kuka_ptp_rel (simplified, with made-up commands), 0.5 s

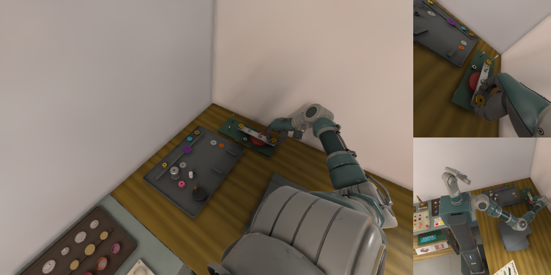R joints -27 46 53 71 79 -68 -57, 272 -661 58, 0 -1 -100, 100 4 0, 20, tips 15 28 124, 24 63 125, 6 64 125, -10 40 64, -21 39 57. Torso joints 763. Base. Head -46 48. Camera 105 -63 683, 47 -48 -75, -72 -70 0

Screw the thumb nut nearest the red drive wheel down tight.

PTP_REL {A1 5.90, A2 -11.74, A3 -1.73, A4 19.07, A5 -48.74, A6 0.10, A7 68.97}
GRIP(5.0)
SET_thumb({thumb_x 0.6, thumb_y 2.9, thumb_z -0.4})
SET_index({index_x -0.1, index_y -1.2, index_z -0.5})
SET_middle({middle_x 0.0, middle_y -3.0, middle_z -1.7})
SET_ring({ring_x 0.1, ring_y -0.1, ring_z -3.9})
SET_little({little_x -0.5, little_y 0.8, little_z -3.2})
